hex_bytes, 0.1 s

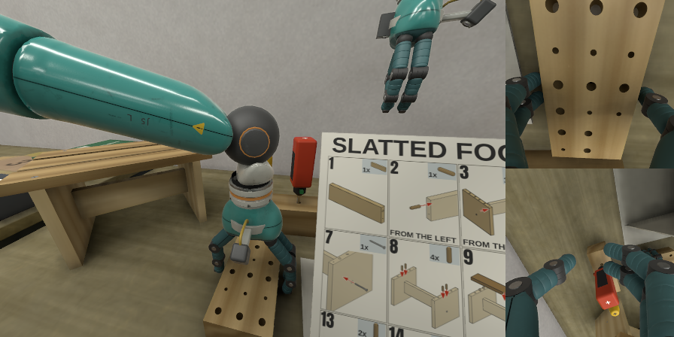R 251 11 344, 1 100 -1, -41 0 -91, 30, tips 0 -24 145, 12 23 147, -12 23 147. L 0 281 220, 1 100 0, -98 1 22, 103, tips 0 62 145, 12 -59 147, -12 -59 147. Base. Head 0 22. Camera 1068, 0 38 93, 100 0 0

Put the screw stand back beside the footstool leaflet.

800800800800800800C1E8008008008008008008008008008008008008008008002D18007F3801800800800800800800800800800800800
